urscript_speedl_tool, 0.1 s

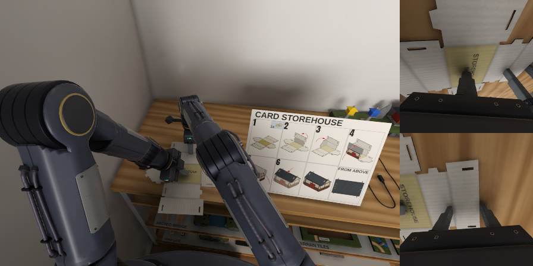R -37 640 535, 0 100 -4, 4 4 100, 60. L -58 636 392, 47 86 19, 6 -24 97, 0. Base. Camera 653, 0 72 69, 100 0 0

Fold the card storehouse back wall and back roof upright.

speedl(in_tool([0.001, -0.012, -0.039, 0.00, 0.00, 0.00]), a=5) # right
rq_move(117) # right
speedl(in_tool([0.000, 0.000, 0.000, 0.00, 0.00, 0.00]), a=5) # left
rq_move(255) # left
set_base([0.000, 0.000, 0.00])
